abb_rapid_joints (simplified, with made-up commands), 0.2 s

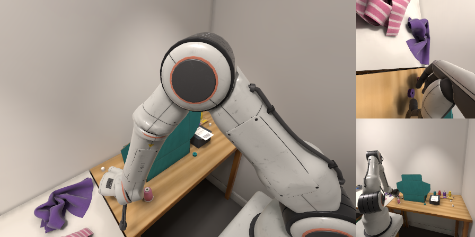R joints -34 38 120 58 -36 -62, 607 231 14, 35 -44 -83, 77 63 -1, 19, tips 25 38 155, 24 95 157, 9 61 105, -14 57 94, -30 55 84. Torso joints 562. Base. Camera 97 321 675, 66 -54 -53, -64 -77 -1
MoveAbsJ [-33.7,37.5,120.0,58.2,-35.6,-62.1], v10, fine, tool0;
g_MoveTo 18.9;
Set_thumb [24.6,37.9,154.7];
Set_index [23.9,94.9,156.8];
Set_middle [8.6,61.3,105.1];
Set_ring [-14.1,56.8,93.7];
Set_little [-30.5,55.3,84.2];
Set_torso [562.4];
Set_base [0.0,0.0,0.0];

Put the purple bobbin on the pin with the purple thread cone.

MoveAbsJ [-33.7,39.1,119.5,56.9,-36.5,-60.1], v60, fine, tool0;
g_MoveTo 18.5;
Set_thumb [24.6,38.0,154.7];
Set_index [23.9,94.3,156.7];
Set_middle [8.6,61.5,105.4];
Set_ring [-14.1,56.9,93.7];
Set_little [-30.0,55.6,83.9];
Set_base [0.0,0.1,0.0];
